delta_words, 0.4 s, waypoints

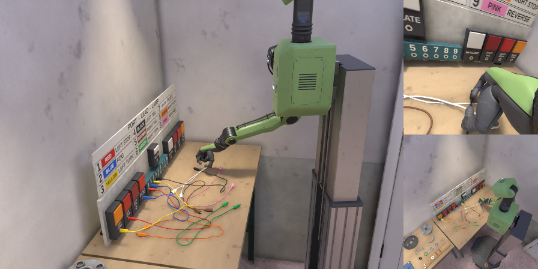R -31 839 1595, -28 94 -19, -68 -5 73, 13, tips 17 27 106, 17 67 108, 6 43 75, -10 40 66. Base. Camera 877, -2 39 92, 100 4 0

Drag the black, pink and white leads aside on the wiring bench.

R left 2 near 2 close 1t500501499i500500500m499500500r500500500 B500500500
